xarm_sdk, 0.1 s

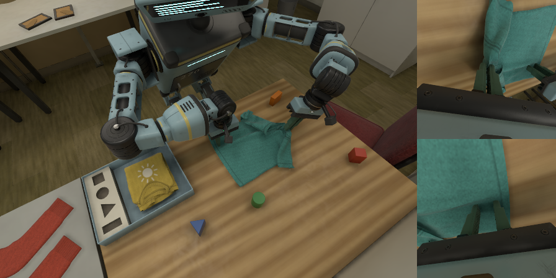R 431 -89 765, 0 0 -100, -10 -99 0, 27. L 550 124 835, -14 -35 -93, -34 -87 37, 4. Base. Camera 813 -335 1456, -51 25 -83, 52 85 -6
right.set_servo_cartesian([430.6, -88.5, 764.7, -180.0, -0.2, -5.9])
right.set_gripper_position(206)
left.set_servo_cartesian([550.3, 123.5, 834.6, 158.2, 0.1, -21.3])
left.set_gripper_position(30)
base.move(0.0, 0.0, 0.0)

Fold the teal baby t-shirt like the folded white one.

right.set_servo_cartesian([433.1, -97.4, 763.6, -179.9, -0.2, -4.4])
left.set_servo_cartesian([552.1, 124.9, 834.6, 155.1, -0.8, -23.4])
left.set_gripper_position(46)
base.move(0.0, -0.1, 0.0)
